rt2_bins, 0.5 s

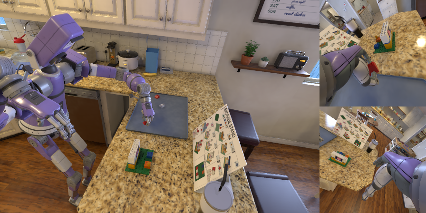R 382 -334 388, 0 0 -100, 100 0 0, 96, tips 15 -12 123, 21 106 124, 4 106 125, -13 107 122. L 562 105 85, 1 -6 -100, -62 78 -5, 16, tips 17 -25 107, 18 -67 108, 6 -45 63, -11 -43 56. Base. Camera 781 -641 782, -15 80 -58, 97 24 8

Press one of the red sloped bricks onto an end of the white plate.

0 128 128 128 128 128 128 0 128 128 128 128 128 128 128 128 128 128 128 128 128 83 146 130 131 200 253 128 128 128 128 128 128 128 128 128 128 128 128 128 128 128
